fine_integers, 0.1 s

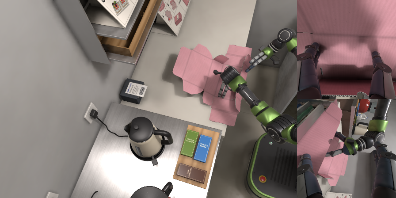R 447 -264 128, 53 83 -16, -12 26 96, 126, tips 0 -96 133, 12 74 147, -12 74 147. L 550 -180 17, 10 0 -100, 0 -100 0, 126, tips 0 74 146, 12 -74 147, -12 -74 147. Base. Camera 471 605 1386, 30 -36 -88, -91 -38 -16
44722,-26401,12787,3283,20417,16162,12610,0,-9578,13349,1152,7425,14691,-1151,7351,14674,54984,-18026,1662,-31334,-57,-1550,12610,0,7428,14623,1152,-7409,14654,-1151,-7416,14656,0,0,0

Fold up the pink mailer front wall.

42483,-27150,12556,4546,20050,17007,12610,0,-8778,13949,1152,7419,14697,-1152,7382,14662,54655,-17615,292,-31252,165,-1424,12610,0,7179,14657,1152,-7410,14652,-1152,-8030,14450,2,7,-2
